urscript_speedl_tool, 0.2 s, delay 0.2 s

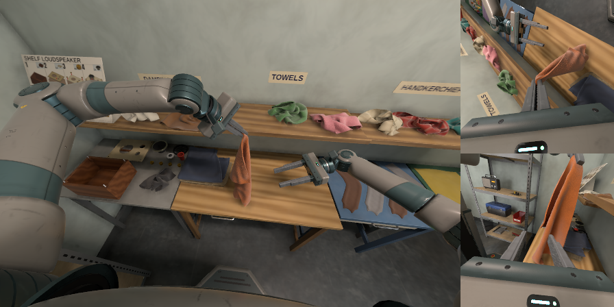R 206 545 358, -95 30 -11, -11 0 99, 59. L 45 363 428, 57 74 36, -63 67 -40, 3. Base. Camera 1613, 0 74 67, 100 0 0

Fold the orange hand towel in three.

speedl(in_tool([0.000, 0.000, 0.000, 0.00, 0.00, 0.00]), a=5) # right
rq_move(138) # right
speedl(in_tool([0.000, 0.000, 0.000, 0.00, 0.00, 0.00]), a=5) # left
rq_move(255) # left
set_base([0.000, 0.000, 0.00])
